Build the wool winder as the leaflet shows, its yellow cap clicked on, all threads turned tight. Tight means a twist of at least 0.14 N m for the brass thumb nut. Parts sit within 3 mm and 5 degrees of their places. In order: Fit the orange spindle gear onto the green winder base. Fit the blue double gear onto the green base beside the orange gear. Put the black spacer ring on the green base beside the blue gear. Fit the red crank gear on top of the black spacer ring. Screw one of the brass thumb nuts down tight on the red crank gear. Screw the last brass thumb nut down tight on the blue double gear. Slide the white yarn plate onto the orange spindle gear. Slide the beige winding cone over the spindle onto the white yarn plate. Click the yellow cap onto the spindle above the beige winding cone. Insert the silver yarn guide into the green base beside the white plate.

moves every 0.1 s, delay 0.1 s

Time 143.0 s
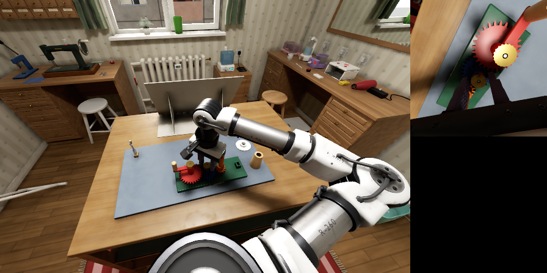C544 R503621333500600501406500533036e582576291 E500544

R501500500500448500500e500493498
R500500500500449500500e500491498
R500500500500465500500
R500500500500486500500
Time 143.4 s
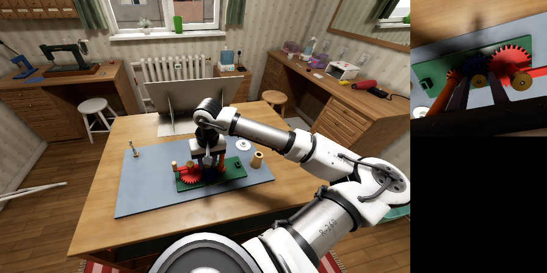C544 R503621333500600501406500466036e582574290 E500544

hold
R500500500500500500464
hold
hold
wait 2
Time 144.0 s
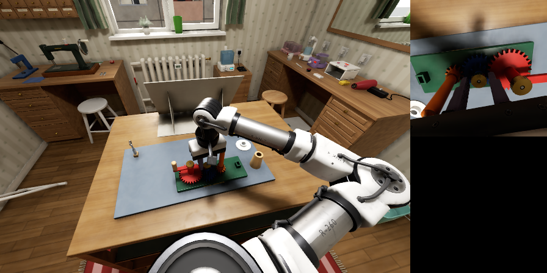C544 R503621333500600501407500464029e582574290 E500544

hold
R500500500500501500500
R500500500500511500500
R500500500500525500500
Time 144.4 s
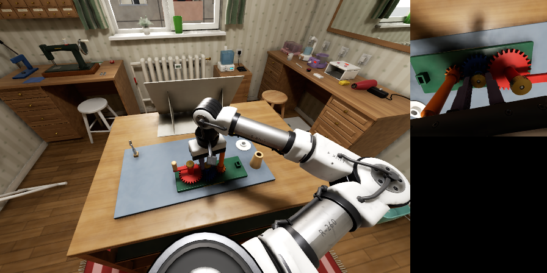C544 R503621333500600501405500470026e582574290 E500544

R500500500500538500500
R500500500500546500500
R500500500500550500500
R500499500500552500500
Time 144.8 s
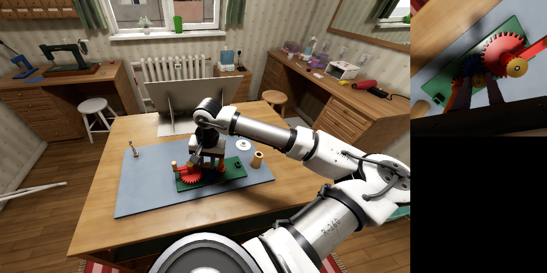C544 R503621333500600501406500533026e582569289 E500544

R500499500500552500500
R500499500500551500500
R500499500500551500500
R500499500500552500500
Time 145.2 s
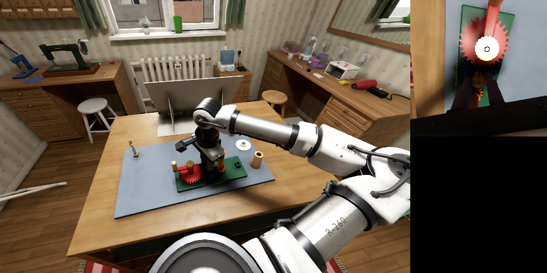C544 R503621333500600500455500590026e582563287 E500544

R500499500500552500500
R500499500500551500500
R500499500500551500500
R500499500500552500500
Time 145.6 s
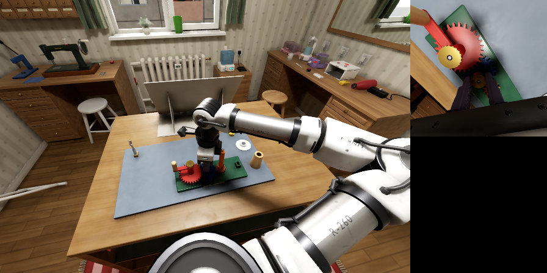C544 R503621332500600500530500595026e580555286 E500544

R500499500500552500500e498490498
R500499501500551500500e501501501
R500499501500551500500
R500499501500552500500e500501500
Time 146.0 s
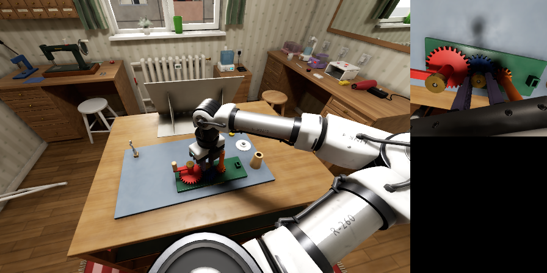C544 R503622332500600500588500547026e579553285 E500544

R500499501500552500500e501504500
R500499501500551500500e499496499
R500499501501551500500e501502500
R501499501501551500500e501501499
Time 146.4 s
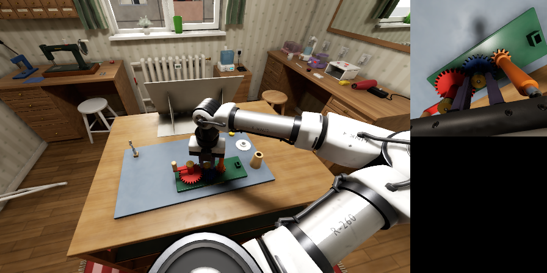C544 R503622333500600500596500473026e580553285 E500544

R501499501500546500500
R501499501500540500500e501502500
R500499501500532500500e503510502
R500499501500525500500
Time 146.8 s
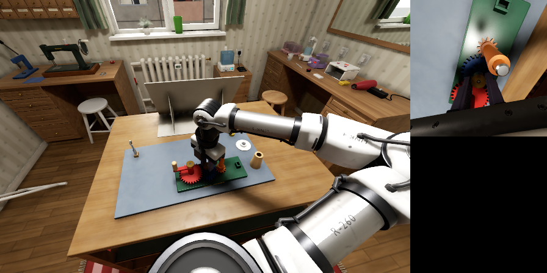C544 R503622332500600500564500423026e580554286 E500544

R501499501501519500500
R501499501501516500500
R500499500500510500500
hold
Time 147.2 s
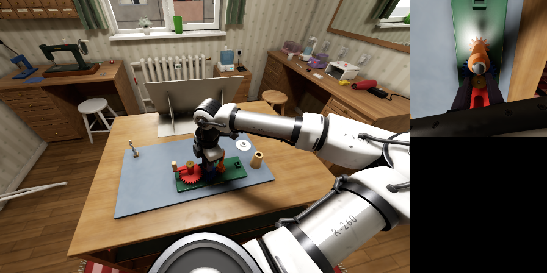C544 R503622333500600501545501411025e580552285 E500544

hold
R500499500500504500500
R500499500500509500500
R500499500500510500500
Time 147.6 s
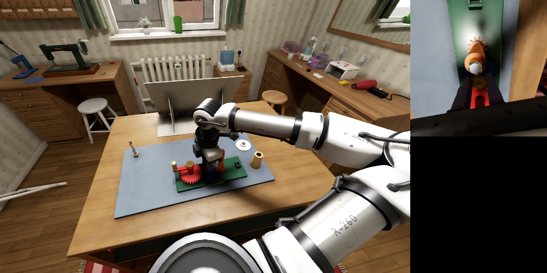C544 R503622333500600501539500408025e579551285 E500544

R500499500500510500500
hold
hold
R500499500500501500500
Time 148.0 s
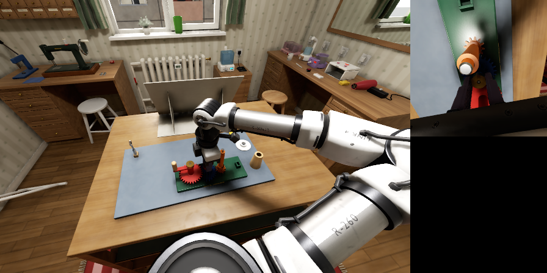C544 R503622332500600500532500405025e579550285 E500544

hold
R500499500500501500510
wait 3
R500499500
hold
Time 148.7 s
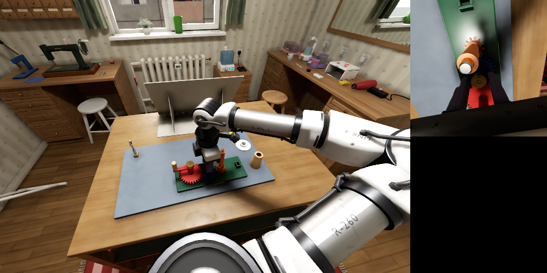C544 R503621333500600500531500405035e579550285 E500544

R500498500e501504501
R499485500e504511502
R500471500e503508500
R502461501e500495496
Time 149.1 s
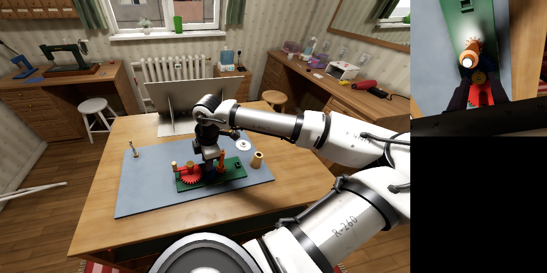C544 R503615333500600501531501405035e580553285 E500544

R504457503500500500513e497486494
R514463513e499491494
R527474525e501498495
R538488535499499500500
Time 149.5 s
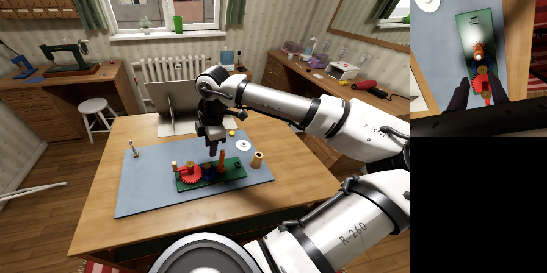C544 R509599338500600501531501405035e580550282 E500544

R544500541
R546510542500499500500
R546518542
R544526541501499499500
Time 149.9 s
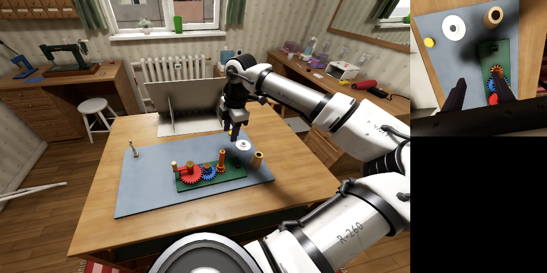C544 R528602357500600500532500405048e581555284 E500544

R541533538501498499500
R534541532
R526545525
R516538515
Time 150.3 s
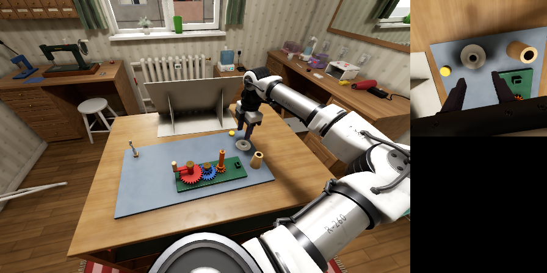C544 R542618371500600500534500406048e581564289 E500544

R507528507
R501515502
hold
hold
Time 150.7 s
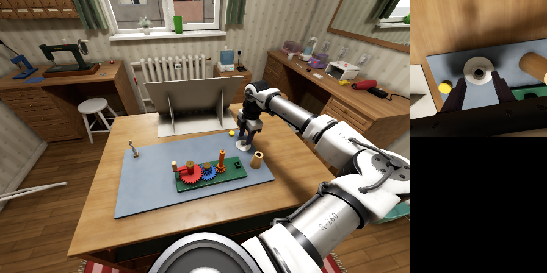C544 R544625373500600501534501406048e582568290 E500544

R500500500
hold
hold
R500501500
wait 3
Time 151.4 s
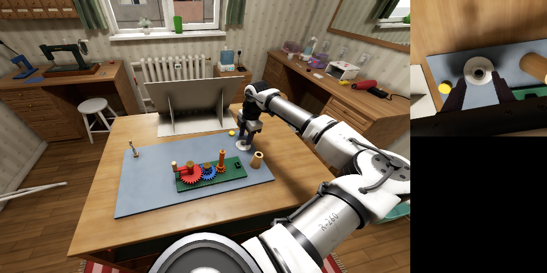C544 R544626373500600501534501406048e582568290 E500544

R500509500
R500518500
R500519500
R500513500
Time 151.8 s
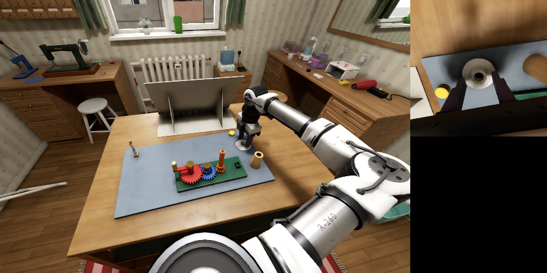C544 R544631373500600501534501406048e582571290 E500544

R499506500
R499502500
hold
R500500500500500500460
R500500500500500500460
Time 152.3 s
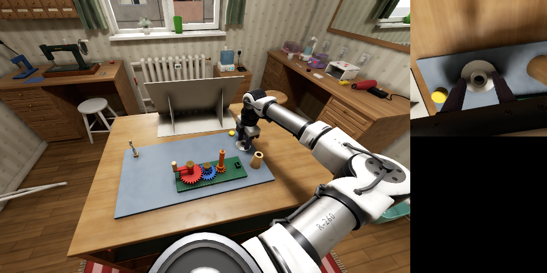C544 R544633373500600501534501406048e582572290 E500544

R500500500500500500460
R500500500500500500460
R500500500500500500469
hold
